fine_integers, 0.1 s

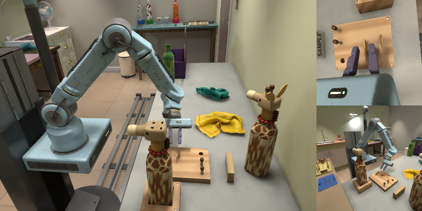R 531 -47 104, 4 -74 -67, -100 -6 1, 23. Camera 603 -761 666, -14 86 -49, 99 13 -6
53095,-4668,10428,17845,-16739,7806,2250

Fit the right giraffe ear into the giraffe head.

53061,-3860,9072,17665,-17508,7263,2250
